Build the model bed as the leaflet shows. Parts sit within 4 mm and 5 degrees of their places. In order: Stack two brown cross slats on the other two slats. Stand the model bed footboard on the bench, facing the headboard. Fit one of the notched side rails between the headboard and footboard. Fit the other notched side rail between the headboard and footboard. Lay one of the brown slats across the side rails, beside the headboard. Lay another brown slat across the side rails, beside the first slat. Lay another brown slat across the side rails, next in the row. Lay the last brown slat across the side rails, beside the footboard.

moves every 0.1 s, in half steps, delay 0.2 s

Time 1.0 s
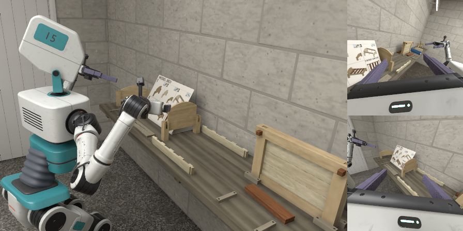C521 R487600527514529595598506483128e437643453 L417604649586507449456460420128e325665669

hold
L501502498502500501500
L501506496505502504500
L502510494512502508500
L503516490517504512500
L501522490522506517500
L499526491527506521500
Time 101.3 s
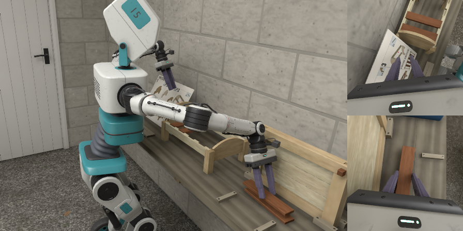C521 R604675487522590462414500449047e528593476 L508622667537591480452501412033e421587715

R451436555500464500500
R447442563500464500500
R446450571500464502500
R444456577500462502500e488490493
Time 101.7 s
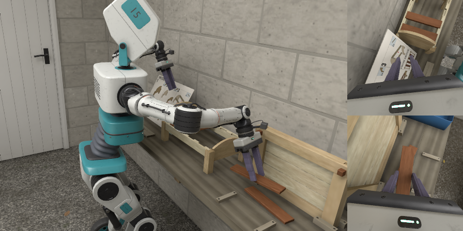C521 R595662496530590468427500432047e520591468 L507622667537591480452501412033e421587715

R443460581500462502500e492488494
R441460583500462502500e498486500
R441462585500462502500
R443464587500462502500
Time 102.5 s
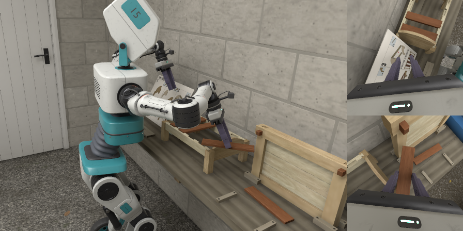C521 R569643534543590490479499402047e518586467 L507622667537591480452501412033e421587715

R476500608502462500500e541466556
R480502609502462502500
R482504607502462502500
R482510603502462500500
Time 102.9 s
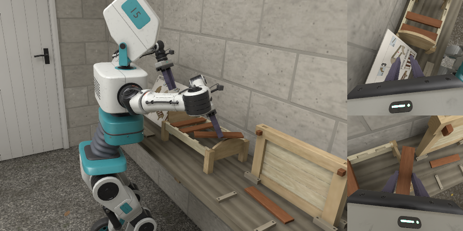C521 R563642557544590503508499400047e527579478 L507622667537591480452501412033e421587715

R481518597502462500500e531492560
R483526589502464500500e527496557
R488530573502468500500
R491532557502472500500
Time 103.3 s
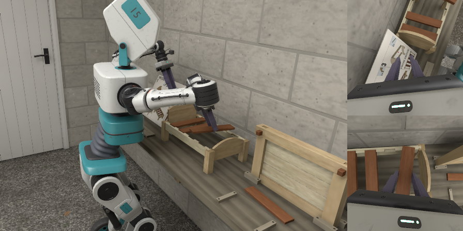C521 R559645579541590515536499407047e536575493 L507622667537591480452501412033e421587715

R494526538500480500500
R495518522500488500500
R499508510
hold
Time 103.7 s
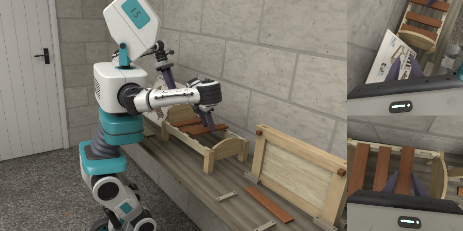C521 R557651590537590522553499415047e540577501 L507622667537591480452501412033e421587715

hold
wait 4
R500506500
R498514500500498500500
R498516500
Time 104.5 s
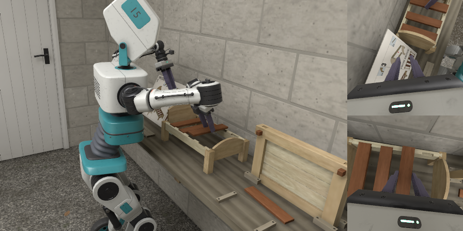C521 R557652591537590523554499416047e540578502 L507622667537591480452501412033e421587715

R500516498
R500514498500500502500
R500512500
R500508500
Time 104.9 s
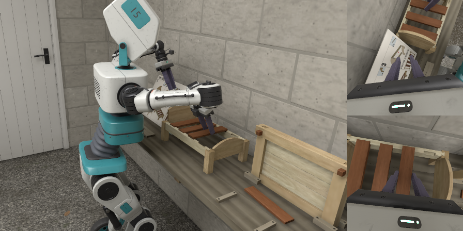C521 R556656591537590524555500416047e541580502 L507622667537591480452501412033e421587715

R500506500
hold
hold
hold
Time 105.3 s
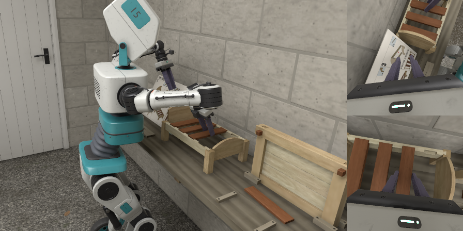C521 R557657591537590524555500416047e541581502 L507622667537591480452501412033e421587715

R500502500500500500515
hold
hold
hold
hold
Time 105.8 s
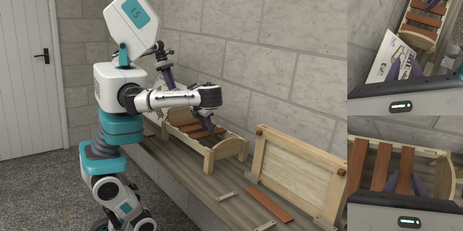C521 R557657591537590524555500416047e541581502 L507622667537591480452501412033e421587715

R500500500
hold
hold
R498490496500504500512
R498478492500508500500
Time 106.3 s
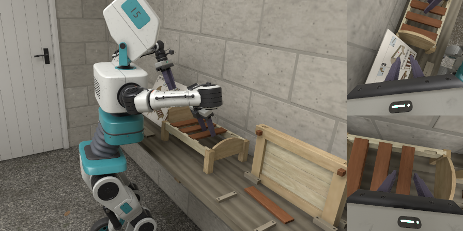C521 R557658591537590524555500416062e541581502 L507622667537591480452501412033e421587715

R497468480500514500500
R498460466500522500500e487474485
R501458446500528500500
R506462428500534500500
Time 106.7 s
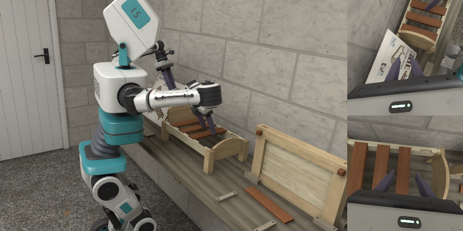C521 R556652588539590521547500412074e540579501 L507622667537591480452501412033e421587715

R511472411498536500500
R516480401498536500500
R516482397500538500500e458506430
R516484395500538500500
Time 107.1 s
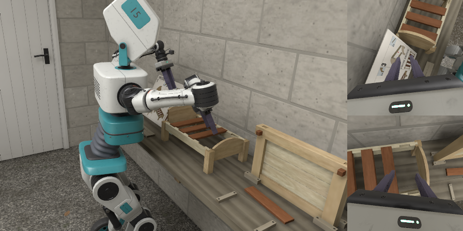C521 R558645571543590510524500403074e535576491 L507622667537591480452501412033e421587715

R520488399498538500500
R524498402498536500500
R535510406498536500500
R543522411498538500500
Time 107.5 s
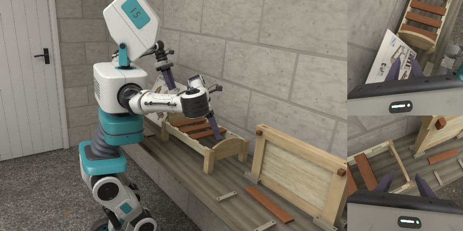C521 R561642550544590500498501400074e525580476 L507622667537591480452501412033e421587715

R549532417498538500500
R553540419498538500500
R554542421500536500500e489512491
R556542423500536498500
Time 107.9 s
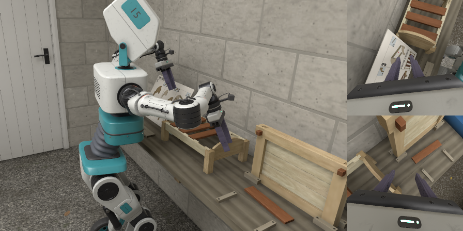C521 R572647528541590486467500406074e519586468 L507622667537591480452501412033e421587715

R556542423500536498500
R554546423500536500500
R554546425498536500500
R556548429498536498500
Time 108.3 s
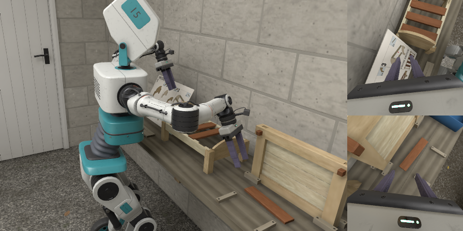C521 R584657511535590475442500419074e517589466 L507622667537591480452501412033e421587715

R556552433500536498500
R557554439500536498500e532502530
R551552449500532498500e538500538
R544546459500526498500
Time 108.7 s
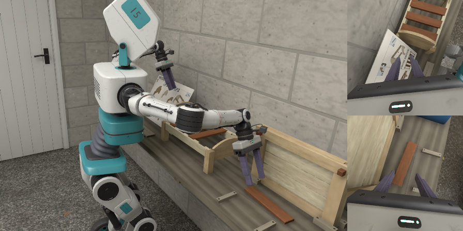C521 R596668495526590466421499438074e521591470 L507622667537591480452501412033e421587715

R530534472500518498500
R519520483500512498500
R510508493
R504502500
